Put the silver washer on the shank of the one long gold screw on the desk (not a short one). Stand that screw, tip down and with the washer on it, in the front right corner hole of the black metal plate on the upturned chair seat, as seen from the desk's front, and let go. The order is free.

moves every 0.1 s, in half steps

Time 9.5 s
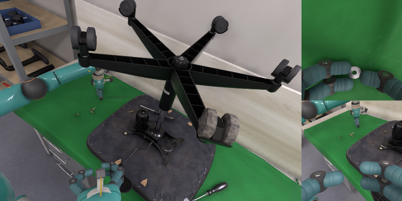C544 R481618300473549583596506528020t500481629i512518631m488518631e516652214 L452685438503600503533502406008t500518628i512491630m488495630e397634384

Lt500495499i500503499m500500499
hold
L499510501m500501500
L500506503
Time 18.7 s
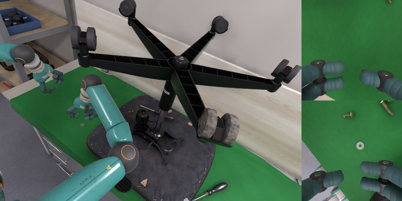C544 R442664378475597503592523532020t500481629i512518631m488518631e499624311 L403655414520593532466537414019t500519629i512482631m488483630e317608392

R470560527493486453500
R484542518497490463500
R493526513500494475500
R497512506499498487500
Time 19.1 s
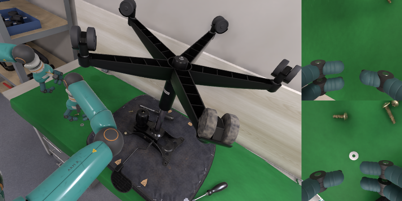C544 R440672382500600500592500538020t500481629i512518631m488518631e486621322 L403655414520593532466537414019t500519629i512482631m488483630e317608392

R500504500500500497500
hold
hold
R499516504
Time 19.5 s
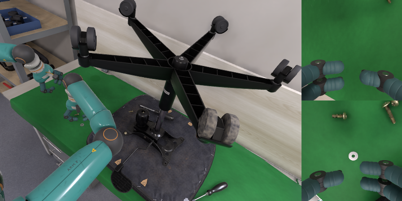C544 R440673382500600500593500538020t500481629i512518631m488518631e485621322 L403655414520593532466537414019t500519629i512482631m488483630e317608392

R499532504
R499538504 L500500500
R501534504
R501532504
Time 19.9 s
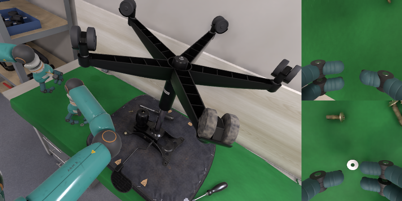C544 R440681383500600500593500538020t500481629i512518631m488518631e484625322 L403655414520593532466537414019t500519629i512482631m488483630e317608392

R500530503
R499526501e496506501
R499520501
R500514500
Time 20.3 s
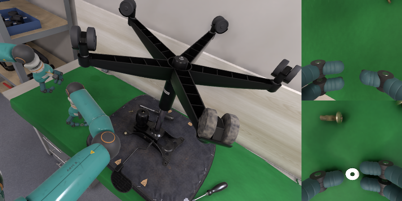C544 R440685383500600500593500538019t500481629i512518630m488518630e483627322 L403655414520593532466537414019t500519629i512482631m488483630e317608392

R500512500
R500512500
Rt500504501i500497501m500496501
Ri500496501
Rt500504501i500496501m500496501
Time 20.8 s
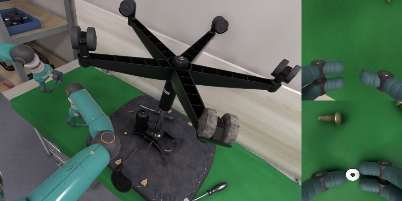C544 R440686383500600501593500538014t500484629i512516630m488516630e483627322 L403655414520593532466537414019t500519629i512482631m488483630e317608392

Rt500503501i500496501m500501501
Ri500496501
Rt500503500i500496500
Rt500503500i500496500
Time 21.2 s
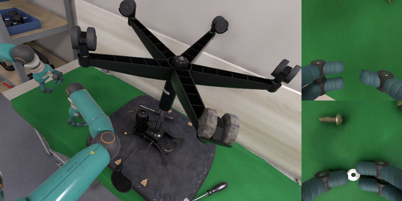C544 R440686383500600501593500538010t500487629i512512630m488516630e483627322 L403655414520593532466537414019t500519629i512482631m488483630e317608392

Rt500503500i500496500
Rt500503501i500496501
Rt500498501i500496501
Rt500498501i500501501
